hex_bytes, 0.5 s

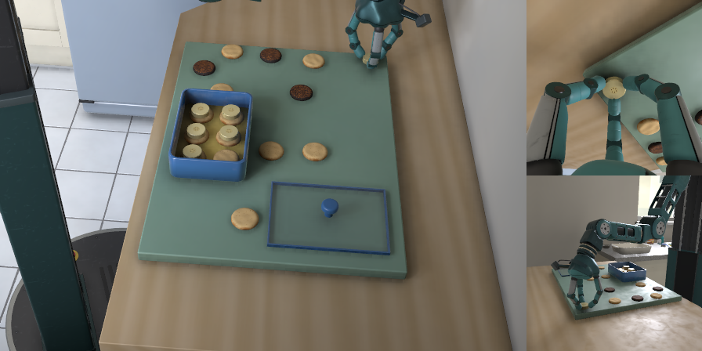R 255 884 1206, 0 100 1, -89 0 -45, 27, tips 0 -22 152, 19 11 153, -19 11 153. Base. Camera 1829, 3 72 70, 100 -4 0

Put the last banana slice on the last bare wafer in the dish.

965BA46E8800800800EA9800800800800800800800800800800800800
